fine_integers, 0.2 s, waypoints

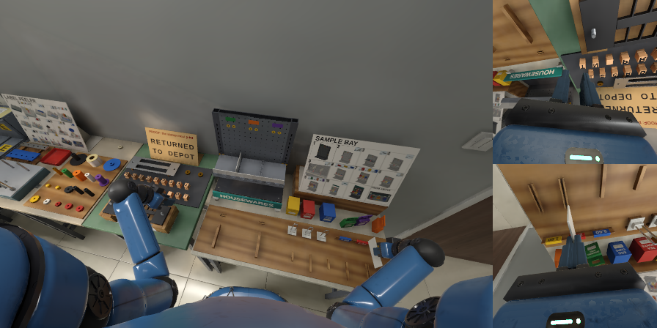R 341 -500 122, 23 1 -97, 8 100 3, 2. L 451 359 216, 35 -23 -91, 53 85 -1, 24. Base. Camera 106 6 925, 62 5 -78, 8 -100 0
34060,-49979,12153,1251,29030,325,184,45122,35885,21622,7482,26169,-1752,2386,0,0,0

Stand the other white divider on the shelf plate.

37164,-45897,13640,910,29157,757,0,45111,35902,21623,7482,26165,-1761,2386,36,61,-1
